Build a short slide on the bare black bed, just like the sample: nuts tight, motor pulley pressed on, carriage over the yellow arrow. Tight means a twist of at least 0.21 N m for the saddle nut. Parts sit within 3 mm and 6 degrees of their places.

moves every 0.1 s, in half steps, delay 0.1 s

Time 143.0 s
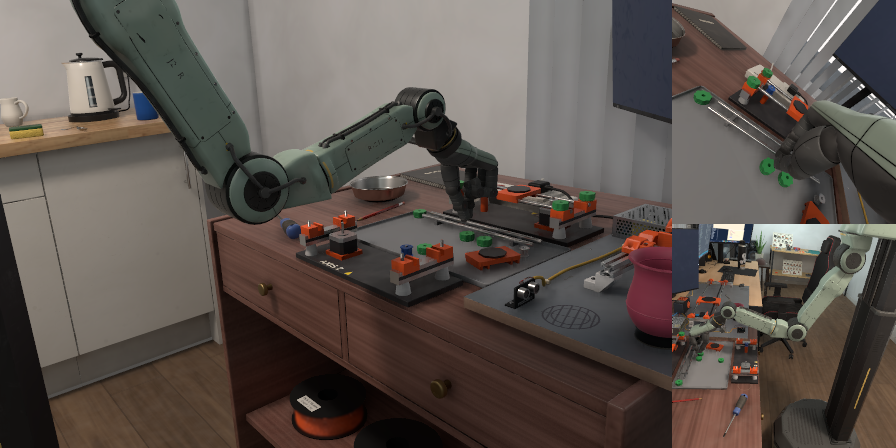C517 R559587538507600505580491559000t519547649i523560650m508553583r487548574e463551467

Rt501506498i501497499m501500500r500501500
Rt501504499i500501500m500500503r500500503
Ri500502501m500500505r500499504
R500502500t501506499i499500500m500500506r500499505
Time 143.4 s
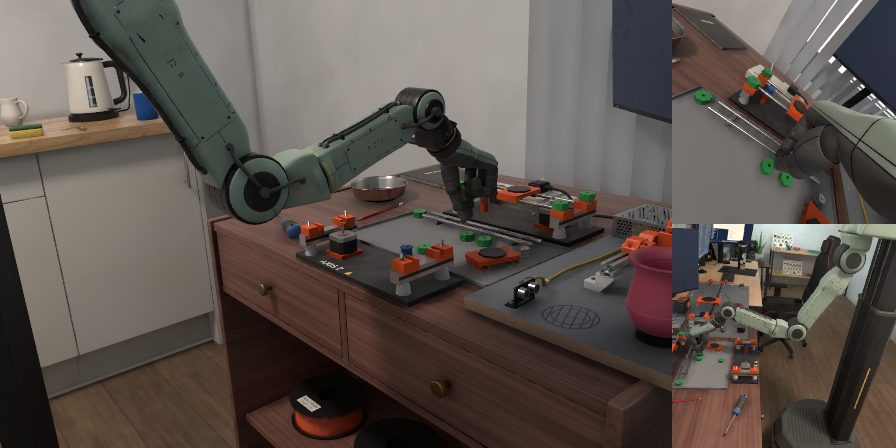C517 R559588538508600505580491559000t519546649i523560650m508553583r487549574e463551467

R500512500i500499500m500500504
R500526500t501511497i501492497m500500499r500501499
R498534499t501508497i501494498
R495532497t502514496i502488496m500500496r500500497
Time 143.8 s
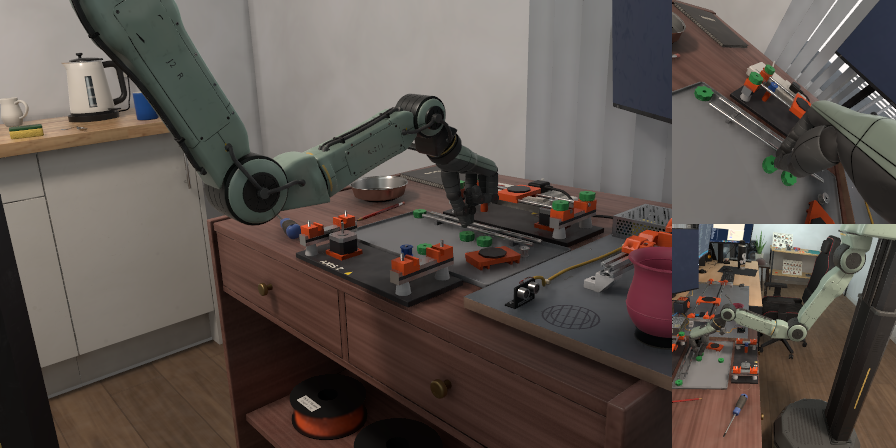C517 R559591538507600505580491559000t519549649i522562650m508553586r487549577e463551467

R488520492t503517494i503484494m500500496r500500497
R482508488i503483493m500500496r500500497
R477508484t502509497i502489496m500500496r500500497
R475506483t502512496i502486495r500501497
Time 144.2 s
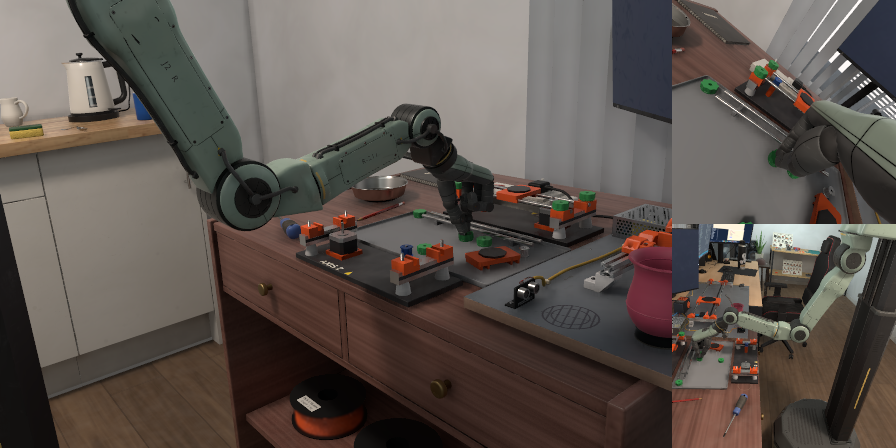C517 R557594536508600505580491559000t518550649i522563650m508553582r487549573e460553465

R476504482t503515495i503484494m500501497r500501497
R478504483t502512496
R480496487t502508497i501490497m500500499
R483484489t502509497i502487495m500500501r500500501
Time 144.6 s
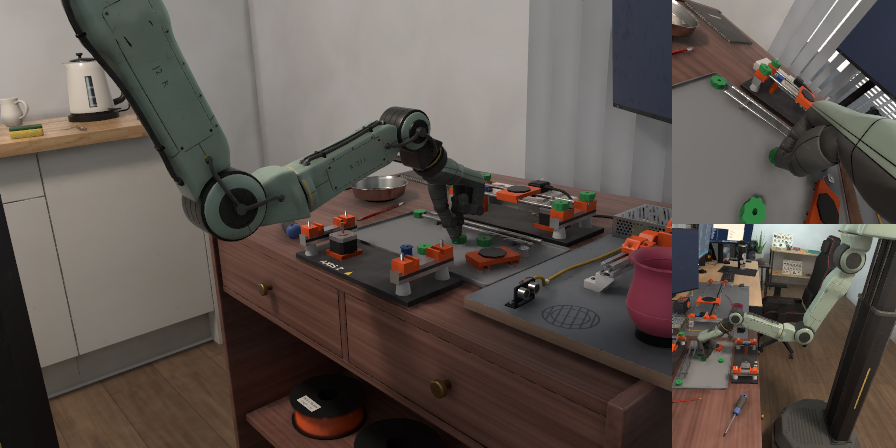C517 R552594533508600505580490559000t518550649i523563651m508554578r487550570e455555462

R492470494t502506498i501493498m500499503r500500502
R499462497t501503499i500498499m500499505r500499504
R500470500t501503500i499501501m500499506r500499505
R500488500t501504499i499500500m500500506r500499506
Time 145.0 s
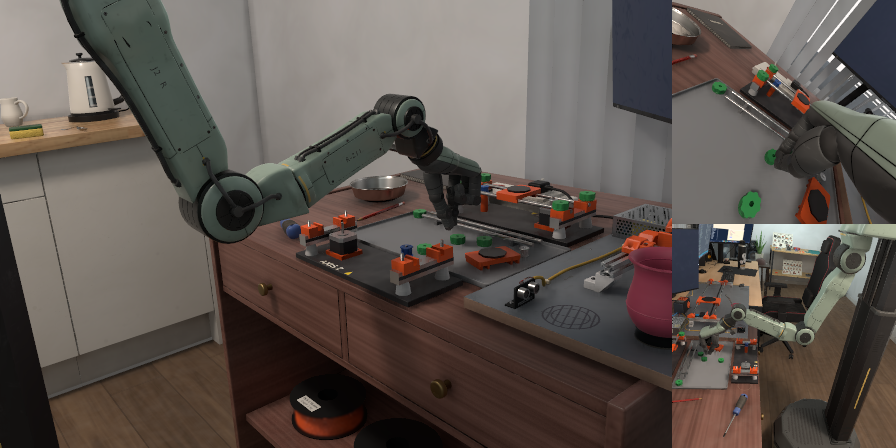C517 R550588532508600505580491559000t518547649i523561650m508552582r487549573e454556461

Rt502506498i501497499m500500505
Rt502510497i502490497m500500501r500500501
Rt502512496i502488496m500500497r500500497
Rt502515495i502485495
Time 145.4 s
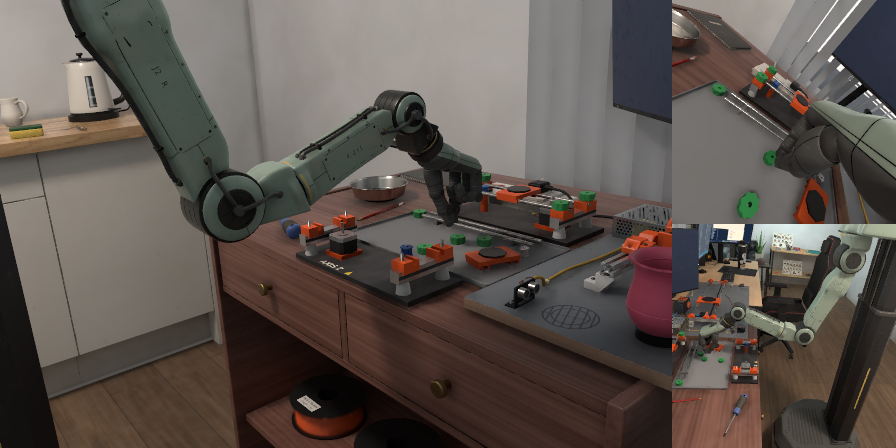C517 R550587532508600505580491559000t518549649i523563651m508552587r487549577e455555462

Rt502511497i501489497m500500496r500500497
Rt503512496i502488496m500500496r500501497
Rt502505499i501496499m500501498
Rt502502500i500499500m500500502r500500501
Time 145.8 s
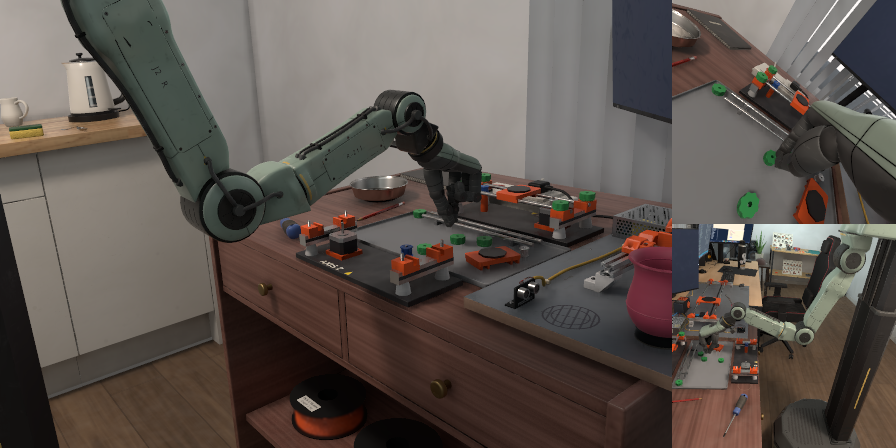C517 R550587532507600505580491559000t518549649i522562650m508552582r487549573e455555462

Rt502503499m500500505r500499504
Ri500497499m500500505r500499505
Ri500498500m500500504
Rt501505499i500497499r500500502
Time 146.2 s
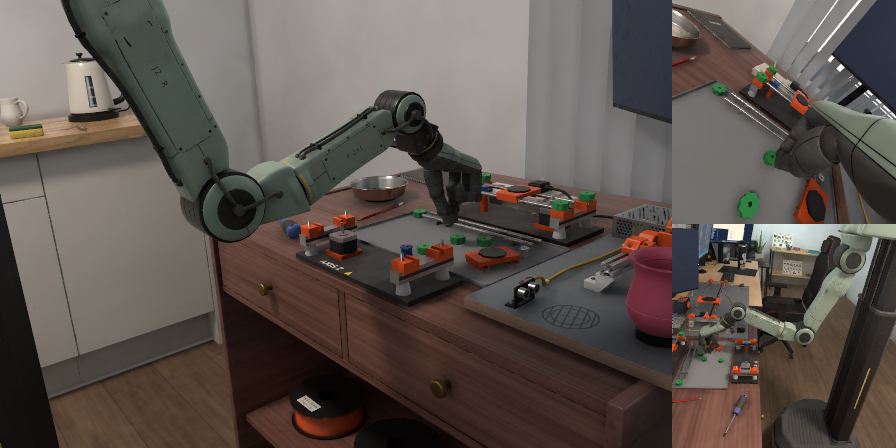C517 R550587532507600505580491559000t518548649i522562650m508552586r487549577e455555462

Rt502510497i501492497m500500501
Rt503518494i503483494m500500496r500500497
Rt503515495i503485495
hold
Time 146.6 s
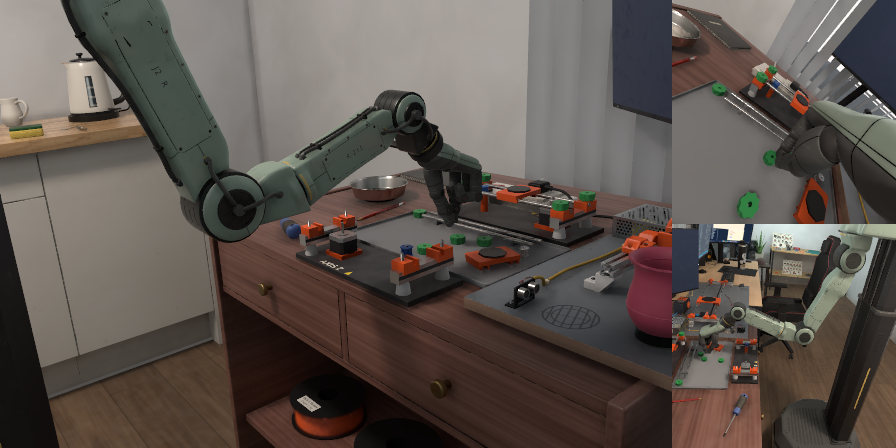C517 R550587532507600505580491559000t518550649i522563650m508552586r487549576e455555462

Rt502502500i500499500m500500497r500501497
Rm500500501r500501500
Rt501502500i499500500m500500503r500500503
Rt501502499m500500505r500499505
Rt501504498i500498499m500500504
Rt502509497i501492497m500500501r500500501
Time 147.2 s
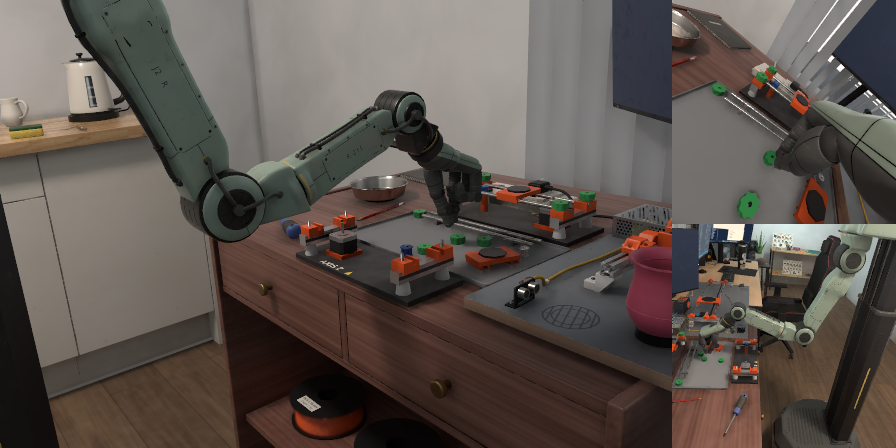C517 R550587532507600505580491559000t518548650i523563651m508552586r487549577e455555462

Rt502514495i502486495m500500497r500501497
Rt503519493i503482493r500500496
R505506503m500500496r500500497
R514518512m500500496r500500497
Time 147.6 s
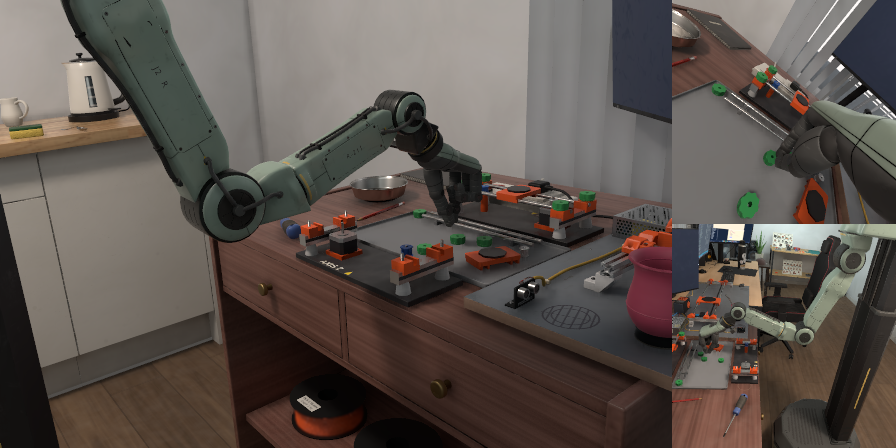C517 R550587532507600505580491559000t518550648i522562650m508552585r487549575e455555462

R519526515502500501500m500500496r500501497
R515528513m500500496r500501497
R509524504m500500496r500501497
R499516494r500501497
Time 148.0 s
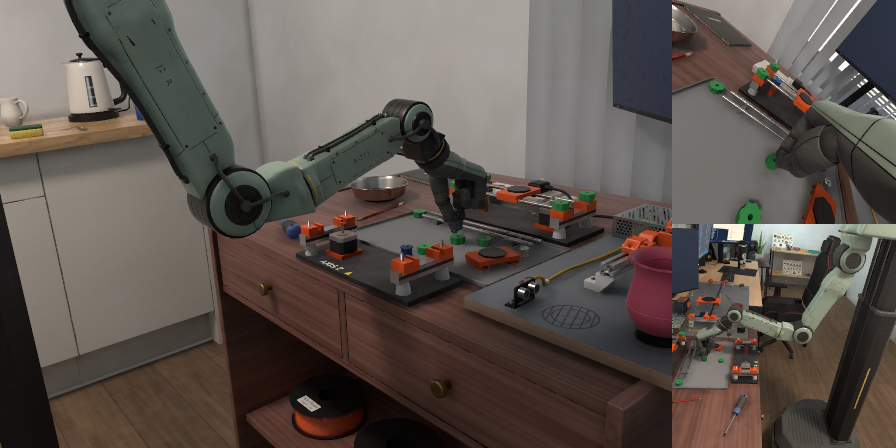C517 R553593534507600506580491559000t518550648i522562650m508552580r487550572e457554463

R493510486m500501497r500501497
R490508479
R492502480m500501498r500501498
R493488486m500501499
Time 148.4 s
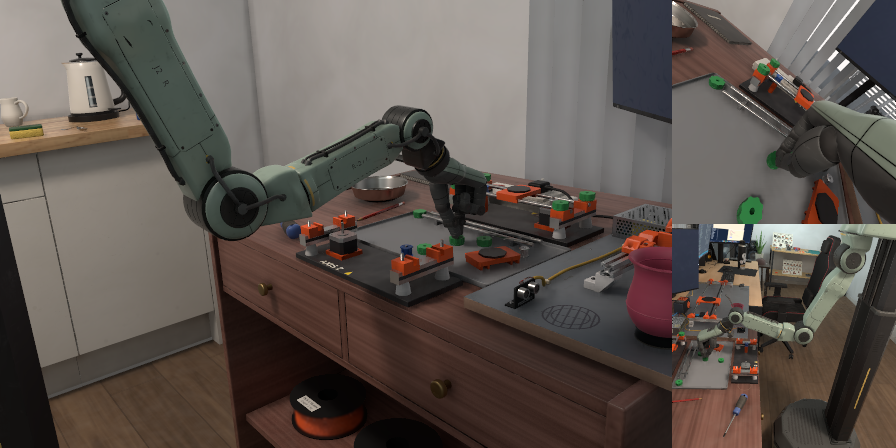C517 R553594532507600506580491559000t518551648i522563650m508553577r487551568e456555462

R496474492t504517494
R498464496
R498470499
R500484500
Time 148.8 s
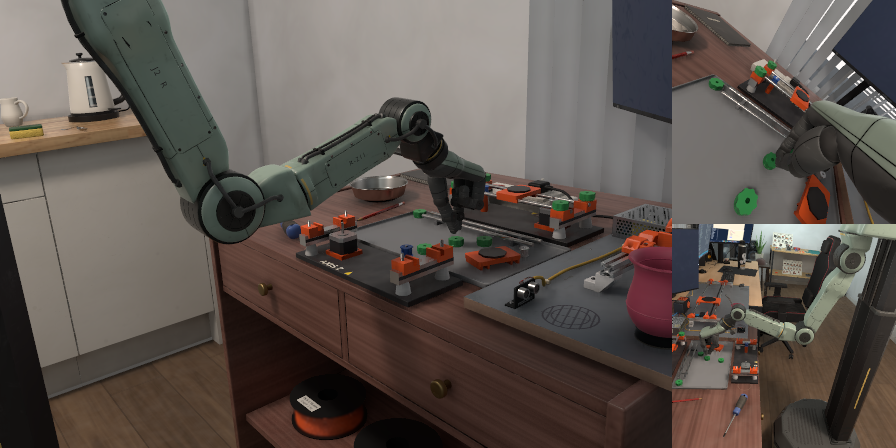C517 R552589530507600506580491559000t517550648i522562650m508554575r487552567e455556461

hold
hold
hold
hold
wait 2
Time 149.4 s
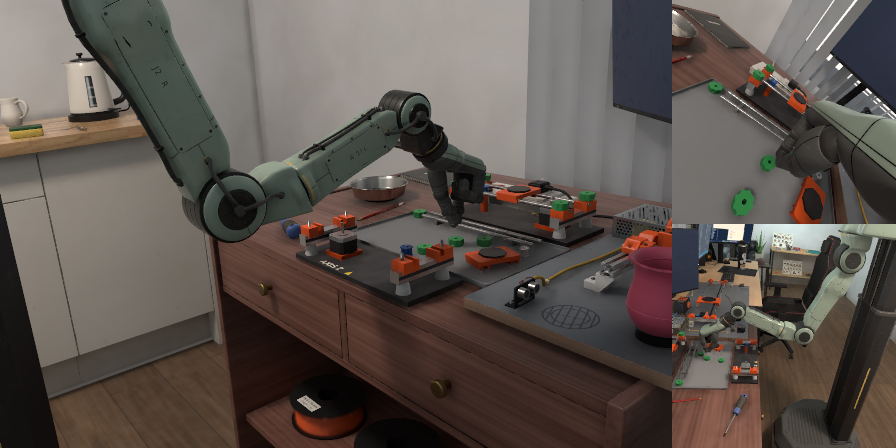C517 R552587530507600506580491559000t517550648i522562650m508554575r487552567e456555461

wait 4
Rt504516495i503486495
Rt502501500i500503501m500499502r500500501
Rt501478504i498528504m500499506r500499504
Rt500450502i496553500m500501508r500498506
Rt501440498i497556496m500501509r500500508
Rr500499507
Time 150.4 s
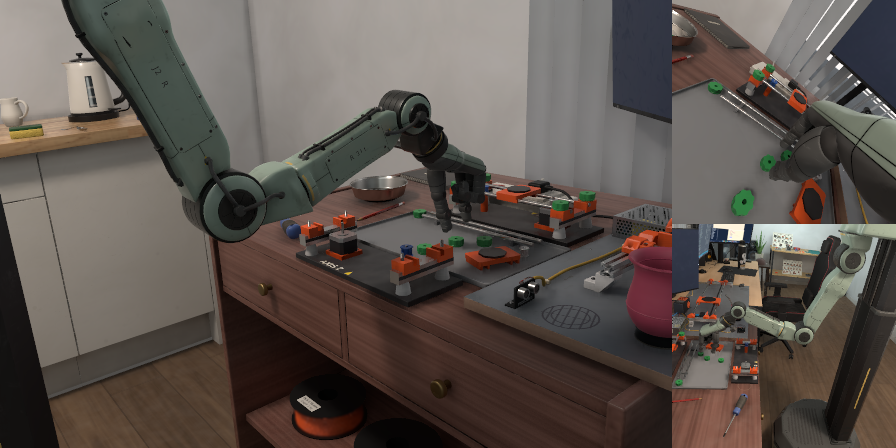C517 R552587530507600506580491559038t518519653i520599654m508554582r487550572e456555461

Rm500499505r500499506
Rt500493498m500498504r500498504
hold
hold
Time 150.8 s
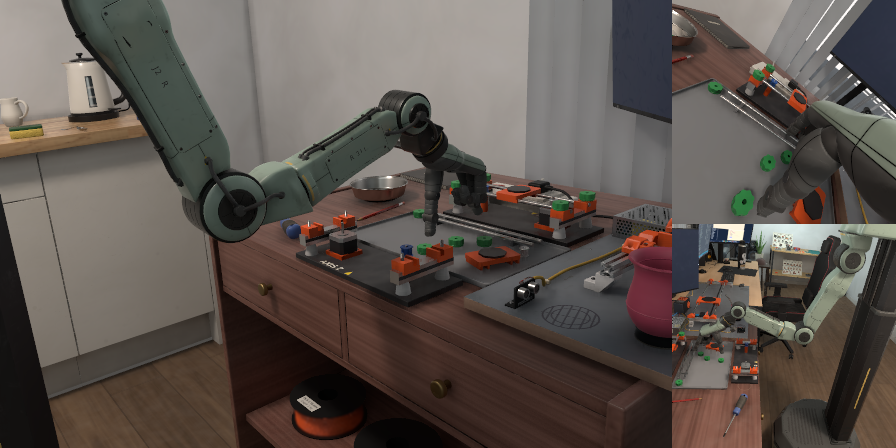C517 R552587530507600506580491559079t519488647i519620650m508553589r487549579e456555461

R501496513513500495500t500506501i500501500
R504490527525500488500t500510501i500497500
R503488528529500486500t500512501i500493500
R502488526527500489500t500511501i500490500
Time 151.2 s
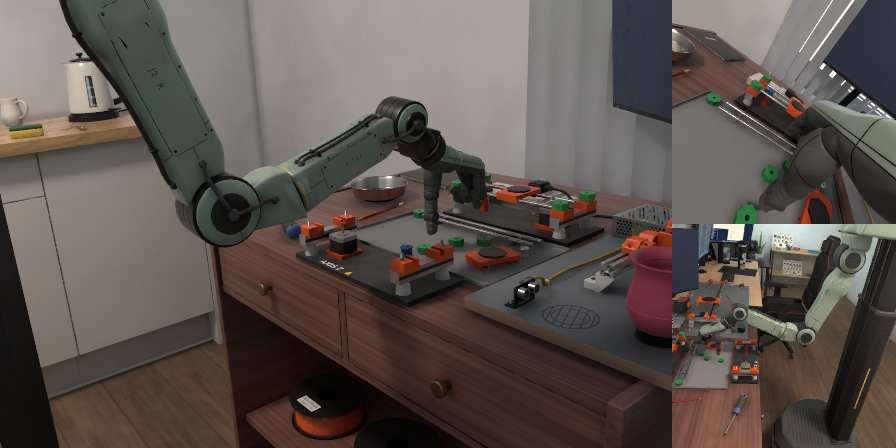C517 R552586534512598517580480557071t519495648i520618650m508552590r487548579e453556460

R502494516516500494500t500511500i500490500
Rt500511500i500490500
Rt500510496i500490496
Rt501510489i500489490
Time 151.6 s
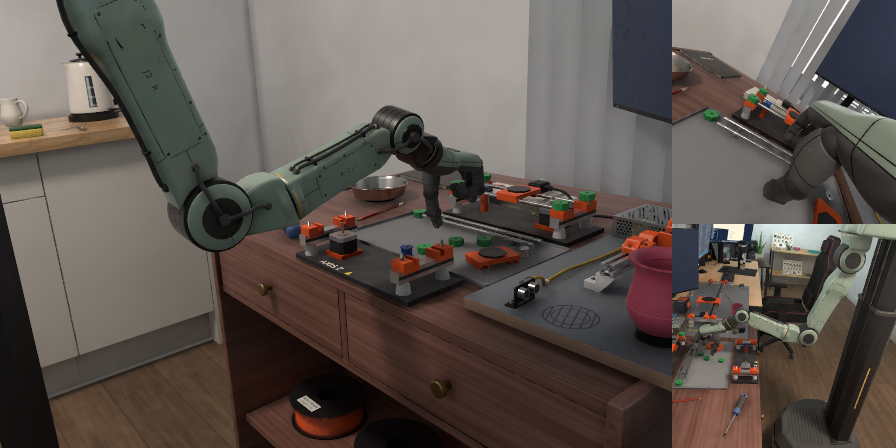C517 R553585537516595527579471555051t519508649i520605650m508552590r487548579e451557458

Rt502510484i501490485
Ri502491484
Rt501506490i502491490
Rt501507494i502491495
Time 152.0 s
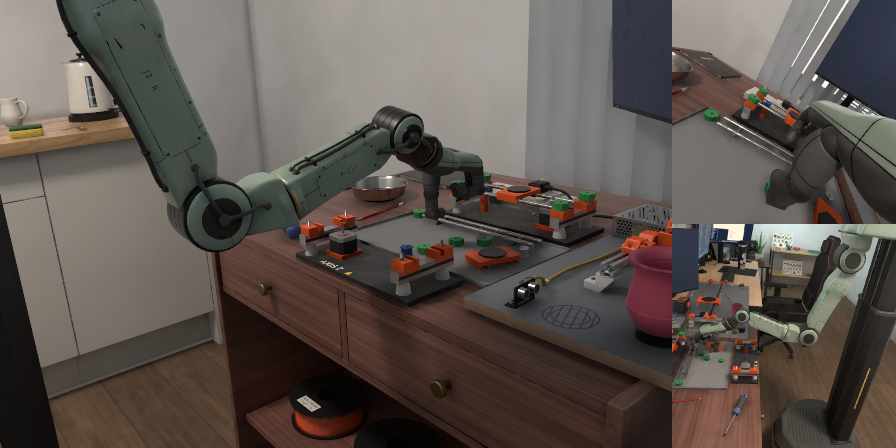C517 R553585537516595527579471555032t521520633i521590633m508552590r487548579e451557458

Rt501510496i502490499
Rt500510499i501490500
Ri501489500
Rt500505500i500495500
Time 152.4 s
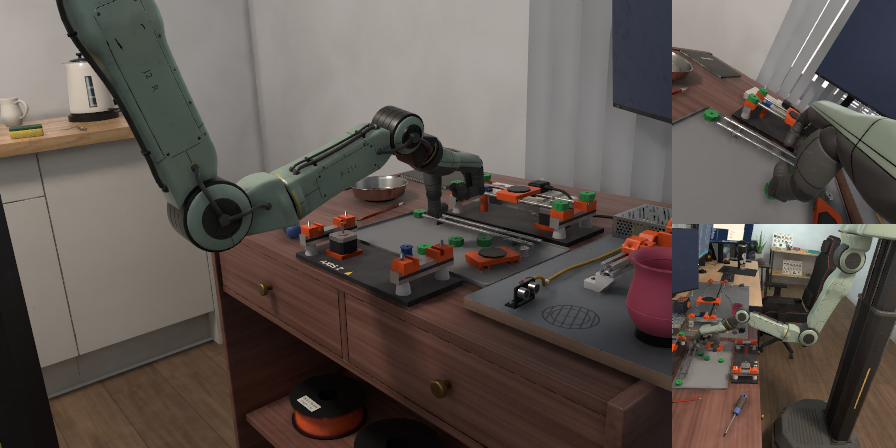C517 R553585537516595527579471555015t522531629i523578631m508552590r487548579e451557458

Rt501506500i501495500
Rt500507500i500496500
Ri500499500
Rt500499499i500497499m500500499
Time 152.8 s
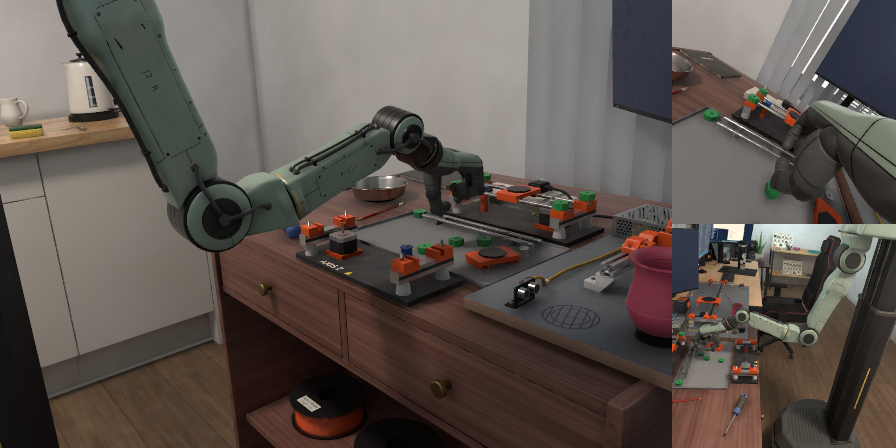C517 R553585537516595527579471555004t522538629i524572631m508552590r487548579e451557458

Rt500497500i500499500m499500500
Rt500501500
hold
Rt500505500
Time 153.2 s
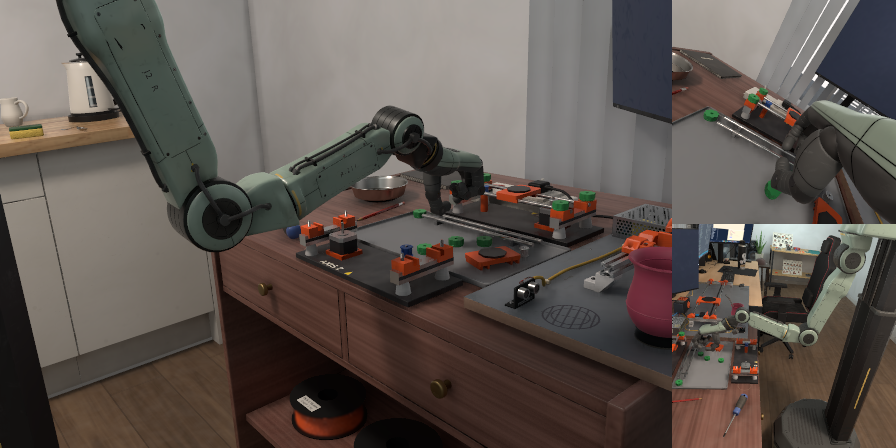C517 R553585537516595527579471555004t522538629i524571631m507552589r487548579e451557458

Rt500502499i500497499
Rt501505497i501494497m501500497r500500497
Rt500499500i500499500m501500500r500500501
Rt500501501i500502501r500500501
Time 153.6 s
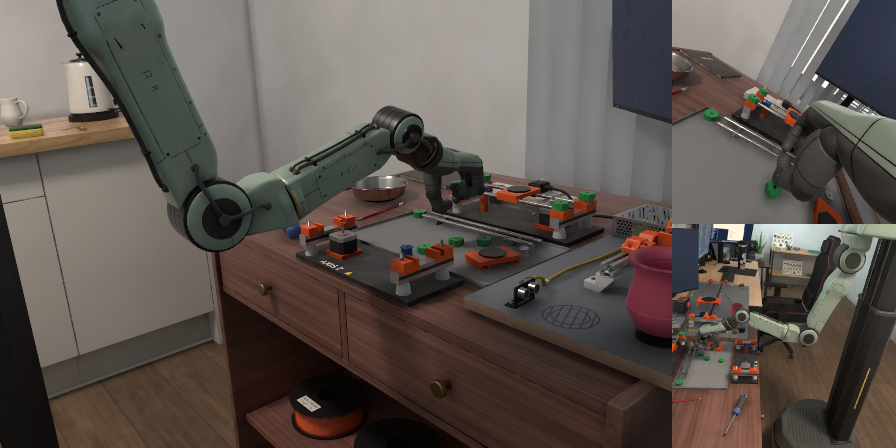C517 R553585537516595527579471555000t523543627i525567629m508552588r487549578e451557458

hold
R502502501
R510510507
R517518514
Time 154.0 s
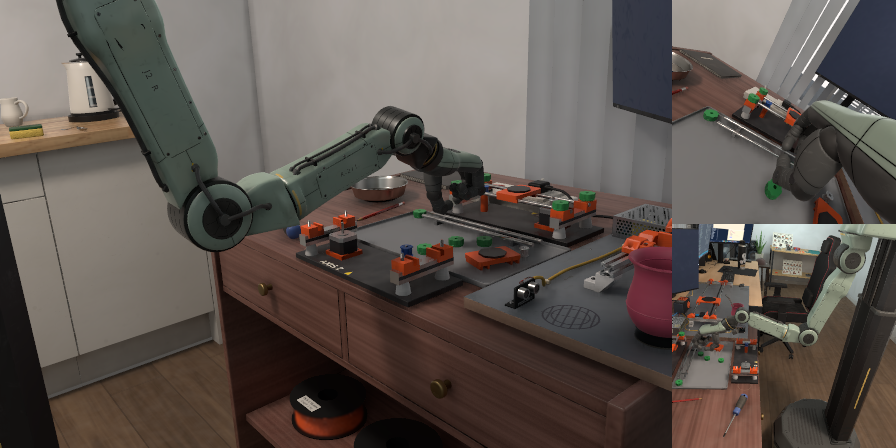C517 R553585538516595527579471555000t522543629i525570631m508552589r487549580e451557458

R522526517
R526528518
R526528518501500498500
R526526518
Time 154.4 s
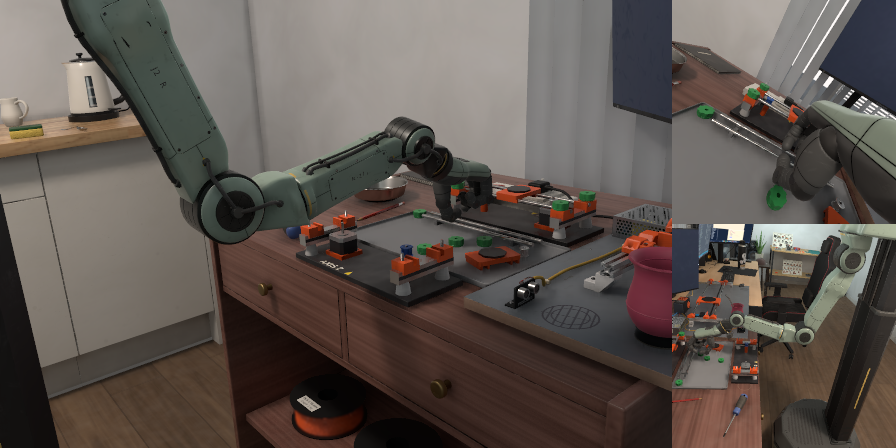C517 R558591541516595527579471555000t522543629i525570631m508552589r487549580e455556461

R520526516
R515520513
R508510506
R503502502
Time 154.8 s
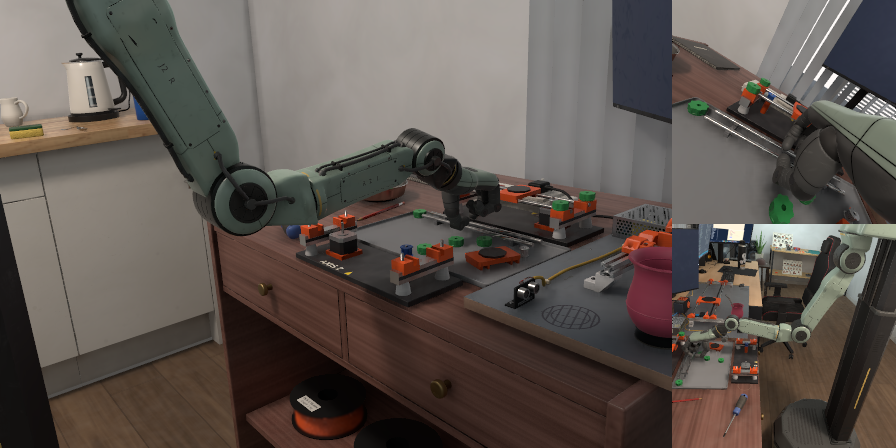C517 R563596544516595527578471555000t522543629i525570631m508552589r487549580e459554463

hold
hold
R505512503
R508524506
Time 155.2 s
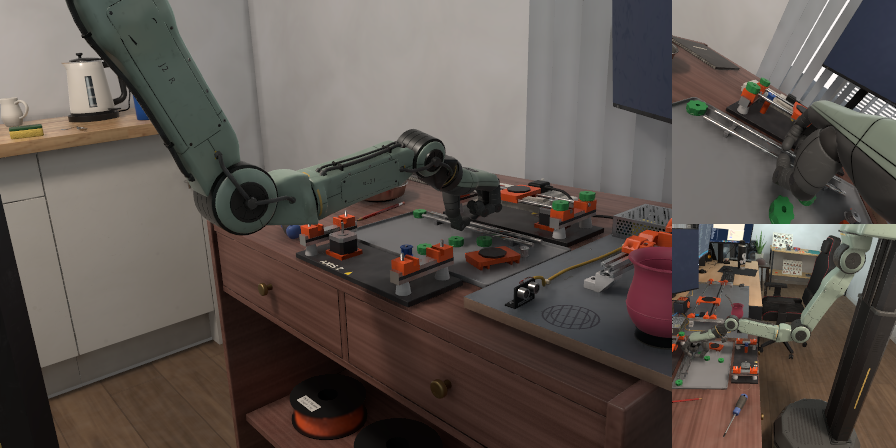C517 R563596545517595527578471555000t522543629i525570631m508552589r487549580e459554463

R508526506
R505520503
R502510501
hold
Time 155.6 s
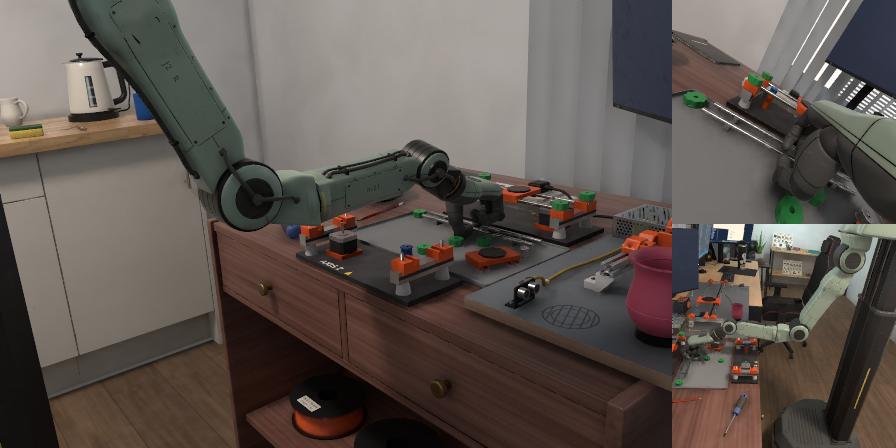C517 R565601546516595527578471555000t522543629i525570631m508552589r487549580e461553465

hold
Rt500502500i500498500
Rt500505500i500495500
hold
Rt500499500i500498500
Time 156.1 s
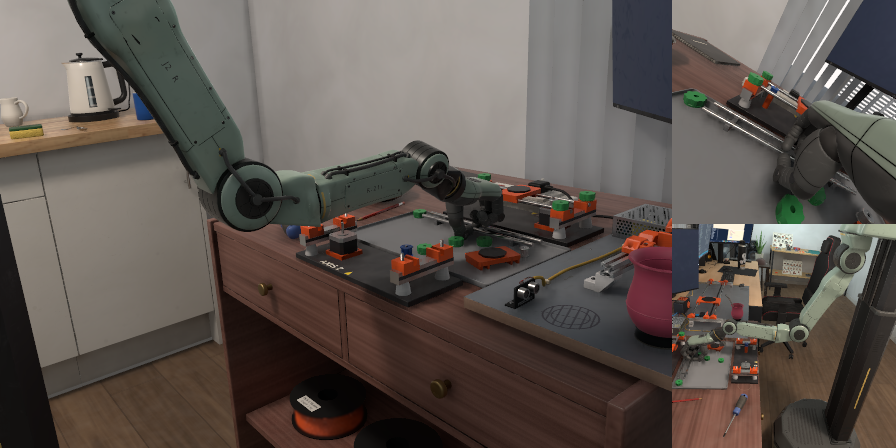C517 R565601546517595527578471555000t522545629i524568631m508552589r487549580e461553465

Rt500502498i500498498m499500499r500500499
Rt501505496i501495496m500500497r500500496
Rt501509495i501493495m500500496
Rm500500496r500500496
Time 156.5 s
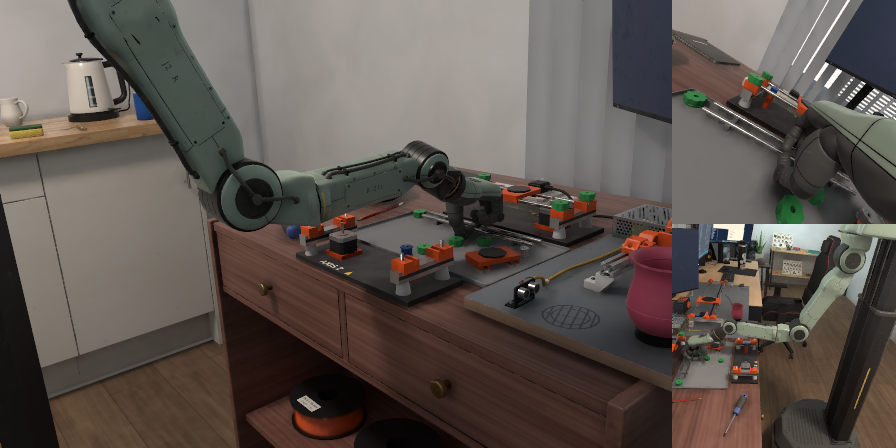C517 R565601546517595527578471555000t522546628i525567630m508552587r487549578e461553465

Rt501507497i501494497m500500496r500500497
Rm500500496r500500497
Rm500500496r500500497
Rm500500496r500501497
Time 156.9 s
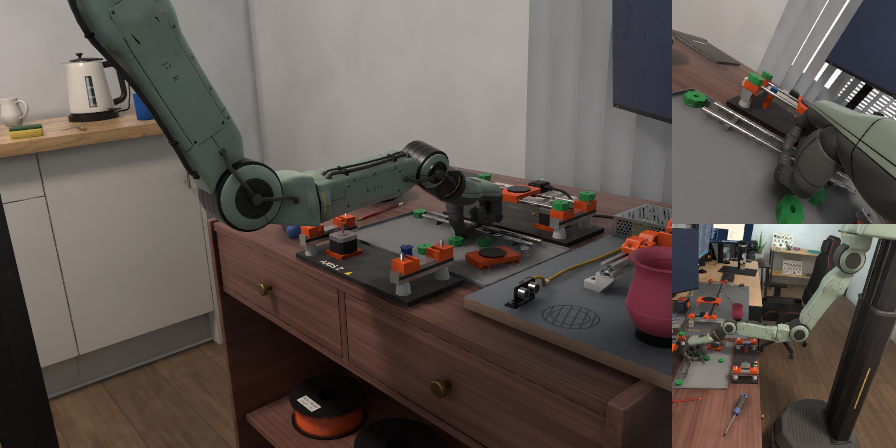C517 R565601546517595527578471555000t523547628i525567630m508552582r487549573e461553465

R500498500
R500494500i502493497m500500496r500501497
R500490500
R498486499m500501498r500501497
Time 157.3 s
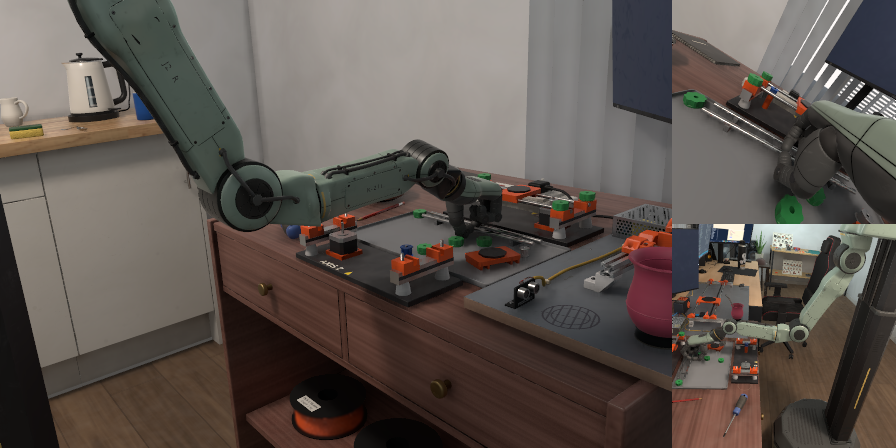C517 R565601546517595527578471555000t523547628i525566630m508552578r487550570e461553465

R495482497
R490480493t501507497i500493496m500502499r500502498
R488480492
R488480492
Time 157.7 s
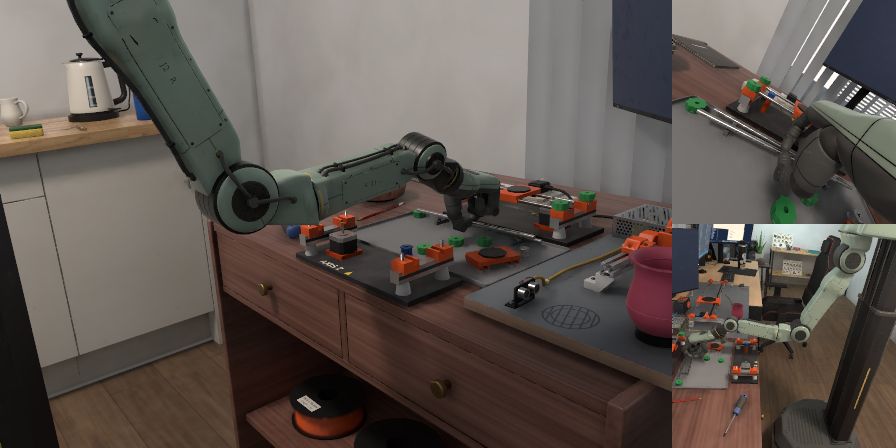C517 R563597545517595527578471555000t522546628i525566631m508554576r487551567e460553464

R483482489499500502500
R476488482497500505500
R463488473496500507500
R451480465494500508500
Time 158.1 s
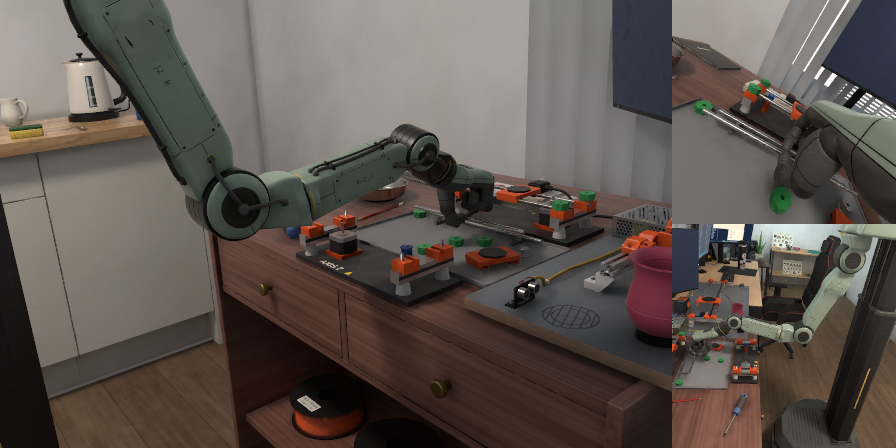C517 R558594541515595526579473555000t522546628i525566631m508554576r487552567e457555462

R438476456493500510500
R429472447492498512500
R424472444491498513500
R424472444491500513500
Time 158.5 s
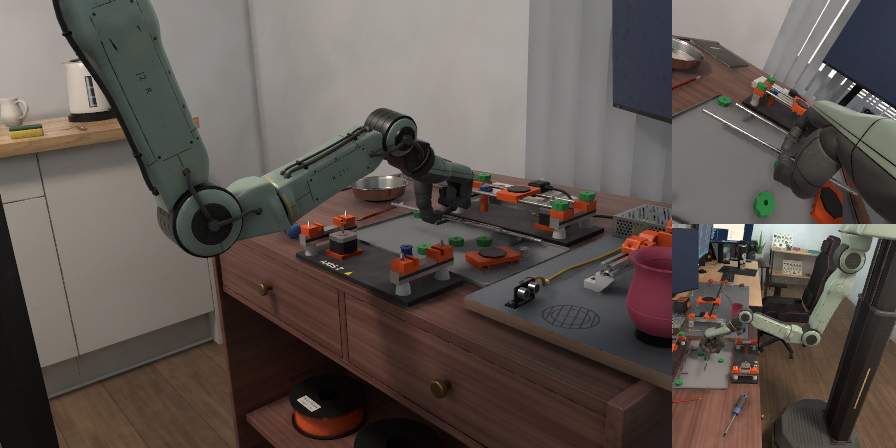C517 R544588531508597521580481556000t522546628i525566631m508554576r487552567e447558456

R424472444490500515500
R422472445490500515500
R423472446488500514500
R428478449489498512500
